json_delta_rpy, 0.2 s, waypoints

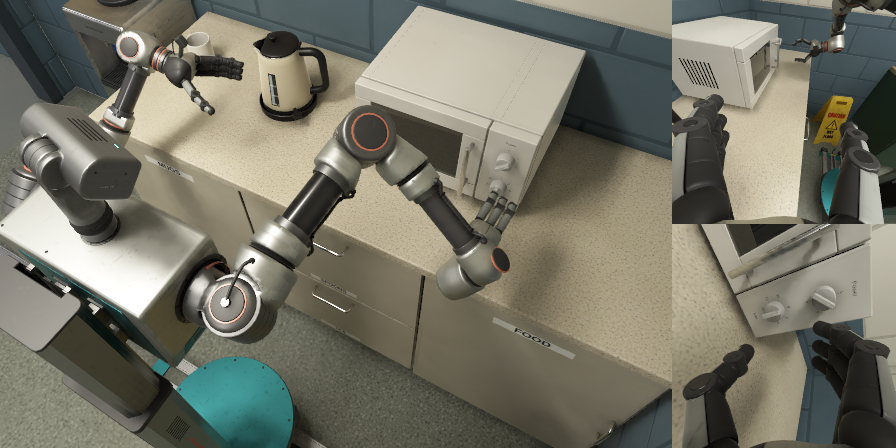R 597 -531 96, 96 4 -29, 29 -24 93, 67, tips 0 -44 145, 23 40 147, 0 40 147, -23 40 147. L 544 161 236, 17 -93 -33, -98 -18 1, 126, tips 0 76 145, 23 -74 147, 0 -74 147, -23 -74 147. Base. Camera -161 -655 1107, 46 34 -82, 51 -86 -7

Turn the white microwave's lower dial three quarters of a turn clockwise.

{"right": {"position": {"x": 31.3, "y": 10.7, "z": -23.4}, "rotation": {"roll": -7.0, "pitch": -4.2, "yaw": 0.8}, "thumb": {"thumb_x": 0.0, "thumb_y": 1.1, "thumb_z": -0.3}, "index": {"index_x": 0.0, "index_y": 0.7, "index_z": 0.0}, "middle": {"middle_x": 0.0, "middle_y": 0.7, "middle_z": 0.0}, "ring": {"ring_x": 0.0, "ring_y": 0.7, "ring_z": 0.0}}, "left": {"position": {"x": 0.2, "y": 0.4, "z": -0.2}, "rotation": {"roll": -0.1, "pitch": 0.0, "yaw": 0.0}}, "base": {"forward": 0.0, "left": 0.1, "turn_left": 0.0}}
